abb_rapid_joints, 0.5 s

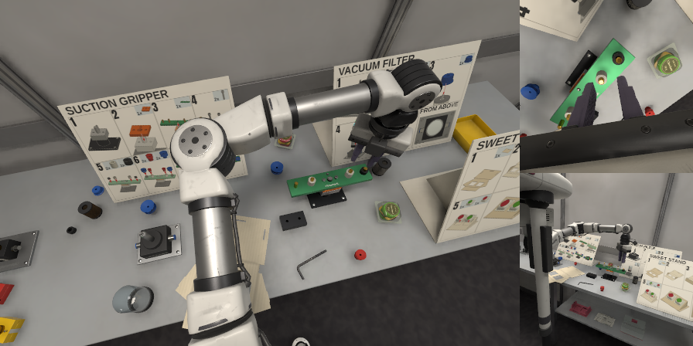R joints -5 101 82 97 79 97 125, 612 -359 158, 1 1 -100, -61 -79 -1, 30. Torso joints 605. Base. Camera 354 -57 655, 49 -7 -87, -21 -98 -4
MoveAbsJ [-5.2,100.5,82.4,96.9,78.9,96.6,124.8], vmax, fine, tool0;
g_MoveTo 29.6;
Set_torso [605.0];
Set_base [0.0,0.0,0.0];

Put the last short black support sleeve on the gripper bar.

MoveAbsJ [-23.1,100.4,80.0,110.8,76.8,96.0,111.5], vmax, fine, tool0;
g_MoveTo 37.8;
Set_base [0.0,-0.1,0.0];
